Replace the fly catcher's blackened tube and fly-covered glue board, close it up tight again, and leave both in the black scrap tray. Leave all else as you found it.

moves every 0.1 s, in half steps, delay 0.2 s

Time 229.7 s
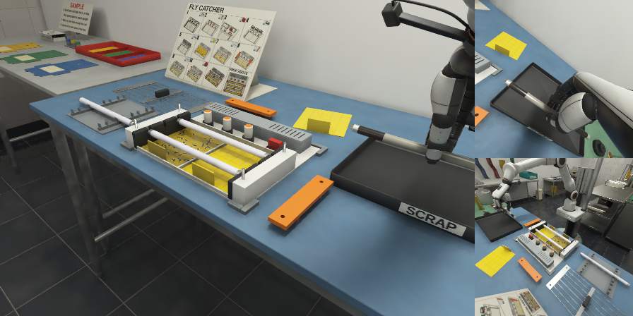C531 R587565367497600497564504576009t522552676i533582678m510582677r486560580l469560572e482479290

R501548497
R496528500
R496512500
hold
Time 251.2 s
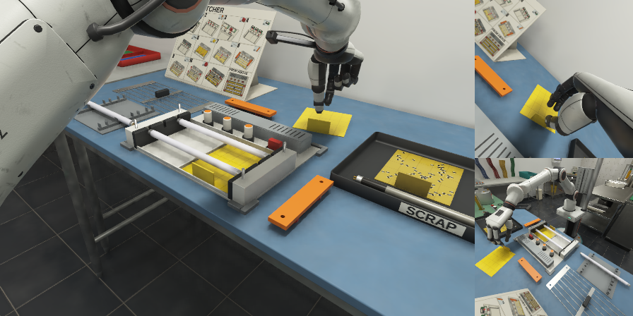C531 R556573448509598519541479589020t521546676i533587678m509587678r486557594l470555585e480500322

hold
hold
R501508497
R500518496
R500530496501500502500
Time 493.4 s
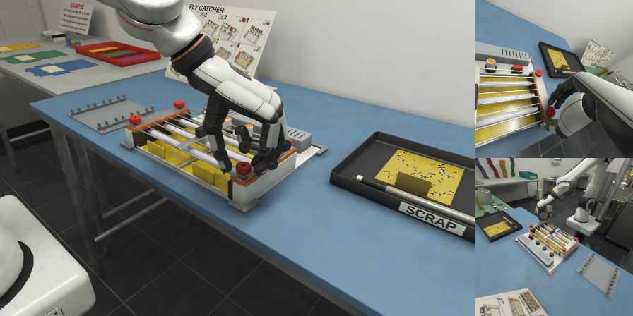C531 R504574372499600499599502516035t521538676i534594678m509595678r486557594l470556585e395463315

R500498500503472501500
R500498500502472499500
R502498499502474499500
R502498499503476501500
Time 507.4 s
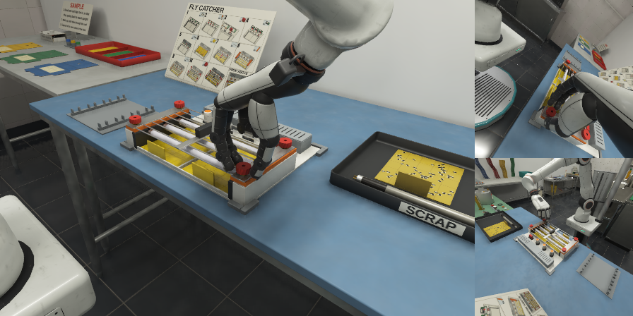C531 R505575372500600500424500565027t521542677i533591678m509590678r486557594l469556585e442469331

Rt500501499i500498499m500498499
Rt501507498i500497499m500496498r500501498l501500498
Rt501512496i499495498m500493497r500500496l501501496
R499500498500506500500t501514496i499494498m500493497r500500496
R499500498500522500500t501514496i499493498m500492497r500500496l501501496
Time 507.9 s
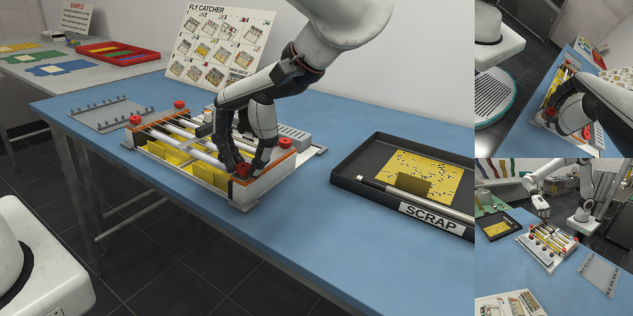C531 R505575372500600500424500565021t521545676i534586678m509587678r486557593l470556584e442469331

R499500498499544498500i499494498r500500496l501501497
R497498499499570498500m499492497r500501496l501501497
R497500499501586497500r500501496l500501497
R497500499501592497500
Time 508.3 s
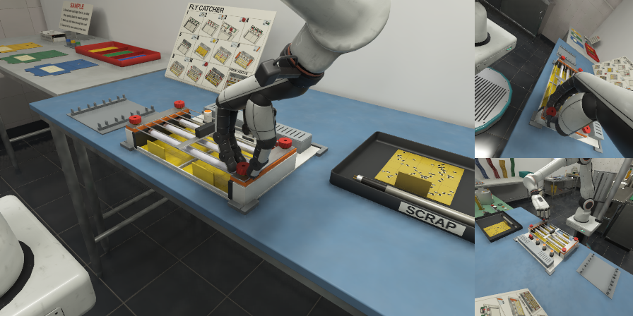C531 R505575372500600499436500577018t520546676i534585678m509586678r486557588l470557579e439468330

R497498499501590497500t503513497r500501496l500501497
R497498499500584496500
R497500499500578496500r499501497l500501497
R497500499500570496500
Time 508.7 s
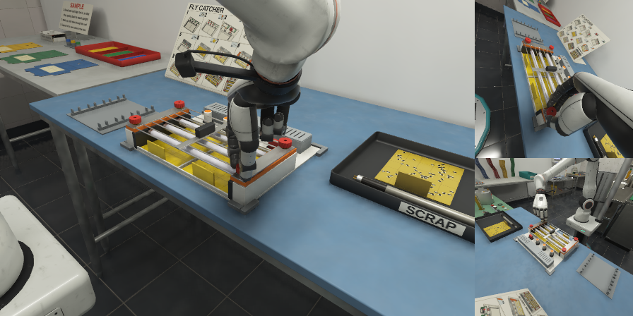C531 R505575372498600499497501600017t520546676i534584677m508586677r486558583l470558576e422463325

R497500499500564496500r499502498
R498500501500554496500
R498500501498548496500
R497500499498542496500
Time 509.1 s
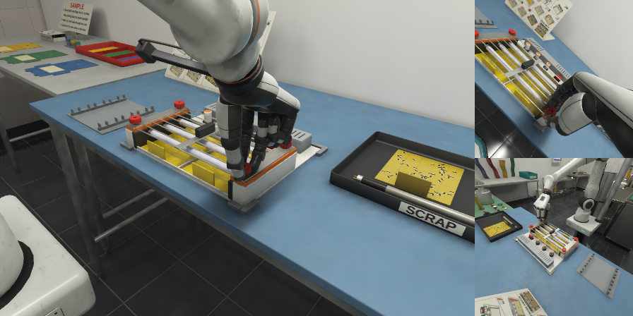C531 R504575372498600500550501587018t520547676i534585677m508586678r486559580l469560573e405462322

R497500499499536498500
R500500500499530498500
R500500500499528498500
R500500500499526498500
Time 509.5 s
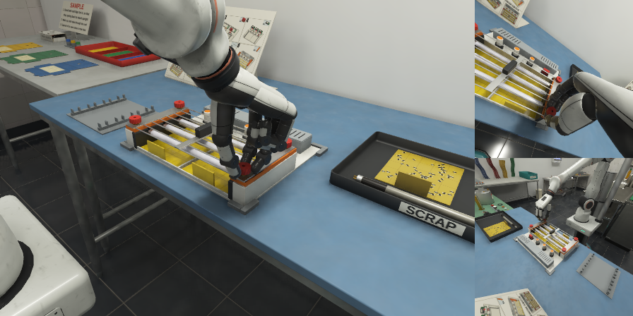C531 R504575372499600500575501566017t521547676i534585678m508586678r485560580l469560573e397463319

R500500500497524499500
R500500500497522499500
R500500500499522498500
R500500500499522498500
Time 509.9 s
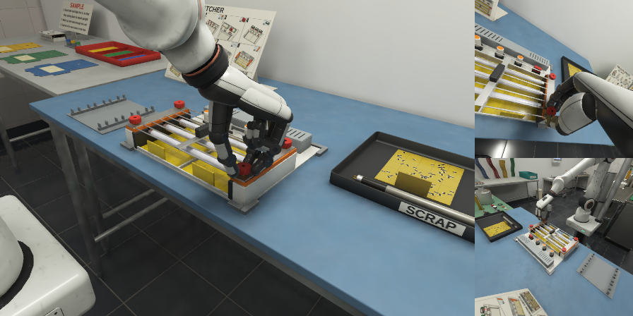C531 R504575372499600500587501550017t521547676i534585678m508586678r485560580l469560573e394463317

R500500500500522500500
R500500500500524500500
R500500500498526501500
R500500500498528501500
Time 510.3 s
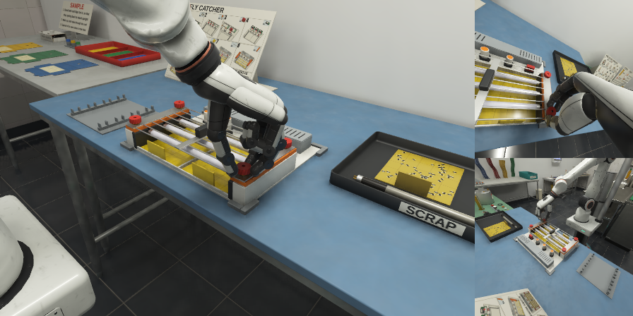C531 R504575372499600500594501534017t521547676i534585678m508586678r485560580l469560573e393463316

R502500499499532498500
R502500499499540498500
R500500500498548501500
R502500499498562501500
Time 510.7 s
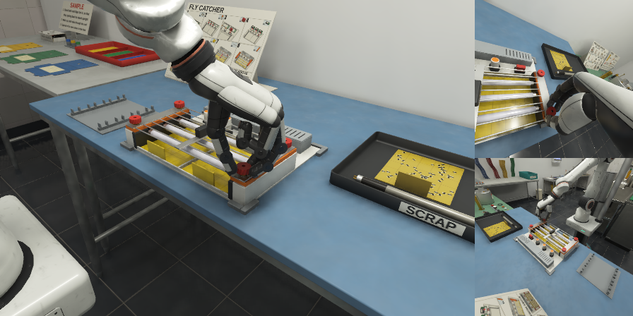C531 R504575372499600500599501513017t521547676i534585678m508585677r485560580l469560573e395463315

R502500499497576499500
R502500499497586499500
R503500501497592499500
R503498501498596501500
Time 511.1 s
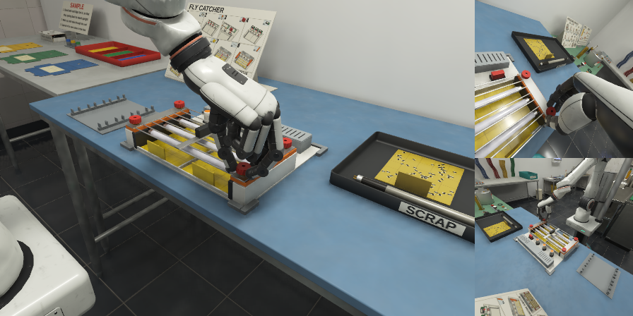C531 R504575372499600501595501468017t522546676i534585678m508585677r485560580l469560573e403462318

R503498501498598501500
R504498498499598503500
R504500498499598503500t504514496m500495498r500501499
R502500499499600503500
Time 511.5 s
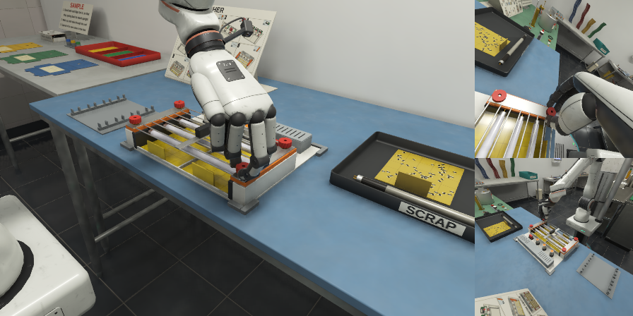C531 R504575373501600501550500414017t520546676i534585677m508584677r485560580l469560573e418463333

R502498499499598503500
R504498498501596502500
R504500498501598502500
R501498497501598502500
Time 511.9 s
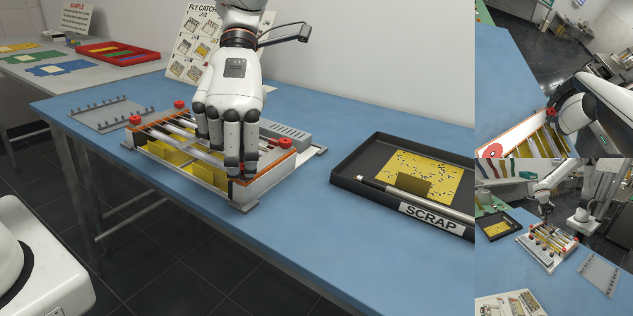C531 R504575373501600500478500403017t520546676i534585677m508585678r486561579l469560572e434469345

R501498497503598501500
R501498497504592500500
R501498497504578500500
R501498497503558501500
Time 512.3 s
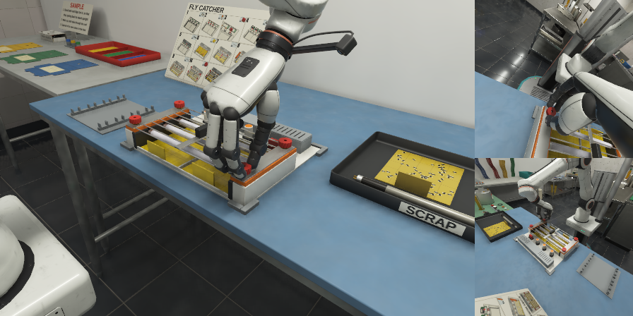C531 R505576373501600499417500444017t520547676i534585677m508585678r486561579l469560572e446474346

R501498497503534501500
R501498497504514500500
hold
hold
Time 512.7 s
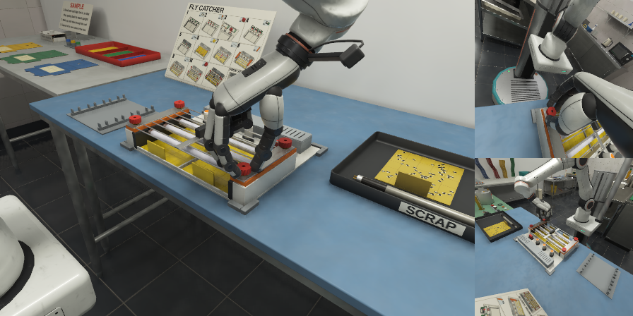C531 R505576373500600498401500485017t520547676i534585678m508585678r486561579l469560572e450475343

Rt502508498i499497499m500496498
Rt500501500i500499500m500499500
Rt500499500i500501500m500501500
R499498498503498501500t500499500i500501500m500501500
R499498498503482501500t500498500i500502500m500502500
R500496500502462499500t501498500i500503500m500503500
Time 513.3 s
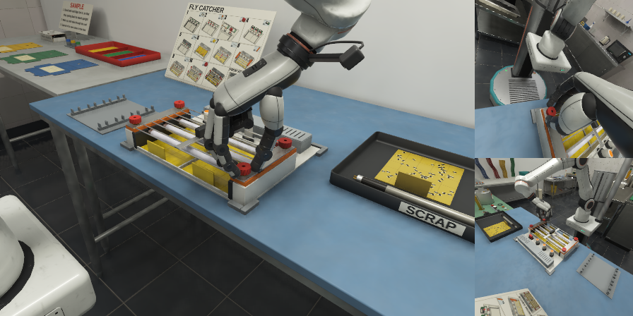C531 R505575372501600499401500486019t520545676i534586678m508586678r486561579l469560572e449474342

R500494500500434500500t501494500i500507500m500508500r500499502l501498503
R500494500500412500500m501508499r500499505l501497504
R498494501500404500500m501505500r500496507l501497508
R496494500498402501500r500498508l500499505
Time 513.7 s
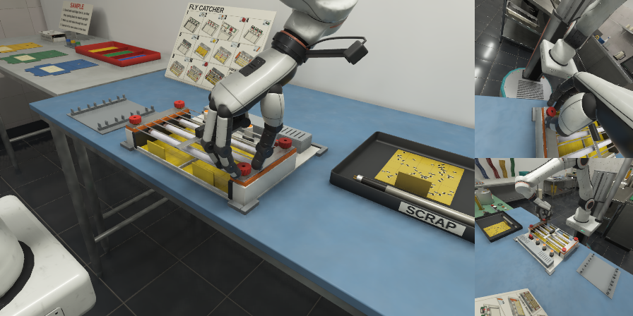C531 R505575372501600501409501458027t521542676i534590678m508591678r486560580l469559573e448474344

R496496500498398501500i500501500m500499500r500500505l500499503
R498498501499400498500m500499500r500500506l501500502
R498498501499400498500r500500503l501500502
R497498499500402500500r500500503l501500502
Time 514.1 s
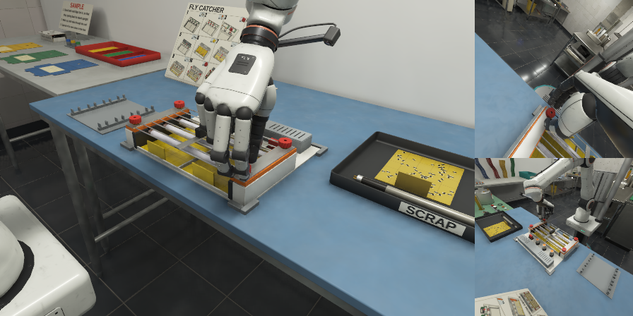C531 R505574372499600501462501408035t521539676i534594678m509596678r486558589l469556580e438470346

R497498499500402500500r500500502l500500503
R496498497500400500500
R496498497502402499500
R497498499502400499500
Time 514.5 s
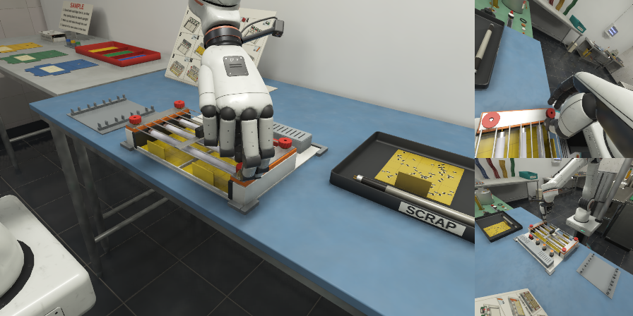C531 R505574373499600500536501407035t521538676i534595678m509595678r486558593l470556583e422464337

R497498499502402499500
R496498497504404498500
R496498497504418498500
R496498497504434498500
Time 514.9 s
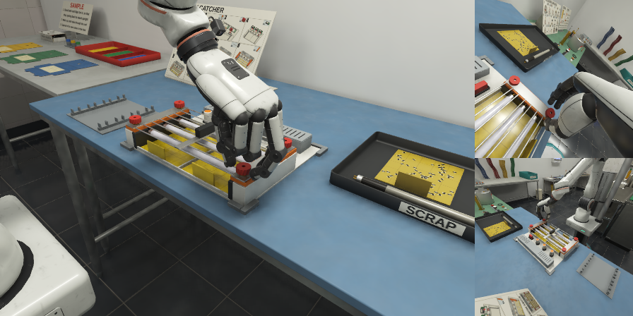C531 R505574373498600499590501457035t521538676i534595678m509595678r486557594l469556584e406462321

R497498499504446500500
R499498498504454500500
R502498499504464498500
R502498499502468499500
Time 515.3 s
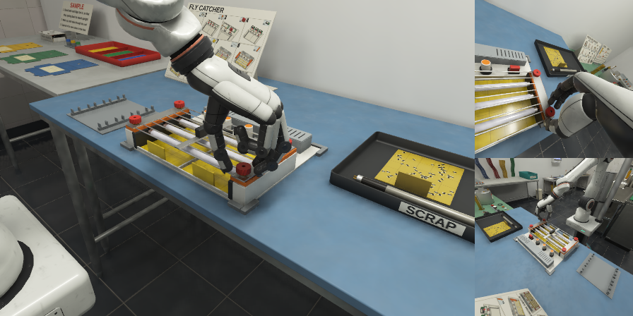C531 R504574372498600499599502510035t521538676i534595678m509595678r486557594l469556584e395463315

R500498500503472501500
R500498500503474501500
R502500499502476499500
R502500499502476499500
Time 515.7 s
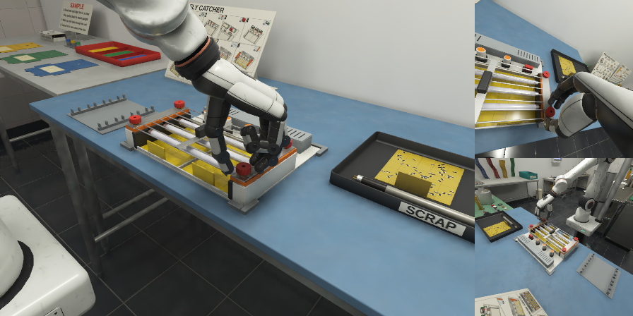C531 R504574372499600499594501535035t521538676i534595678m509595678r486557594l469556584e393463315

R500500500503474501500
R500498500503472501500
R500498500503470501500
R500498500501466502500
